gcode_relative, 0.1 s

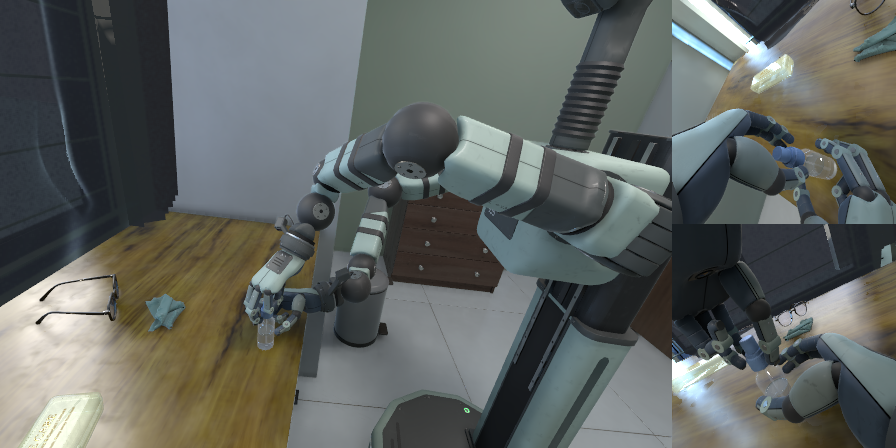R 556 160 48, 39 88 -26, 92 -40 1, 41, tips 12 13 104, 20 66 105, 5 66 105, -9 34 55. L 558 167 85, 1 0 -100, -51 -86 0, 29, tips 13 -20 104, 20 -62 105, 5 -62 105, -8 -34 55. Camera 434 624 464, 4 -92 -38, -99 -9 12

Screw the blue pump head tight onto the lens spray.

T1 G91 G1 X0.0 Y0.0 Z0.0 A0.0 B0.0 C0.0 S40.6
T1 M100 (thumb) -0.5 1.0 0.0
T2 G91 G1 X0.0 Y0.0 Z0.0 A0.0 B0.0 C0.0 S33.5
T2 M100 (thumb) 0.0 -1.0 0.9
